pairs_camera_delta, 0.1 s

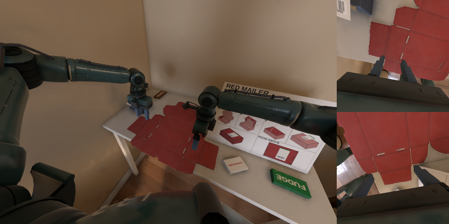R 135 111 503, 0 76 65, 46 -57 68, 110. L -133 20 587, 0 76 64, 89 29 -34, 44. Base. Camera 508, 0 -76 -65

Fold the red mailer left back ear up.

R: position x=+1 y=+18 z=+15 grip=-8 | L: position x=+6 y=+31 z=+34 rotation rx=+0.3 ry=+0.6 rz=+0.5
